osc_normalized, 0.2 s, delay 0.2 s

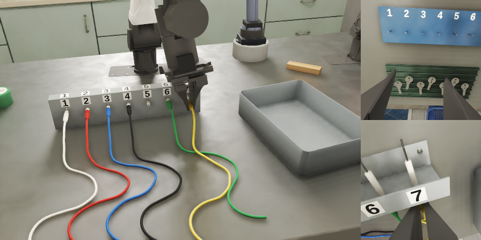R 334 -207 889, 21 17 -96, -11 98 15, 8. L 397 295 961, 3 1 -100, 4 100 1, 75. Camera 927 -259 1225, -85 5 -53, 7 100 -3

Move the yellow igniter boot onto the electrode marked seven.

[-0.034, -0.004, 0.000, 0.002, 0.016, -0.002, 1.00, 0.000, 0.000, 0.000, 0.000, 0.000, 0.000, -1.00]
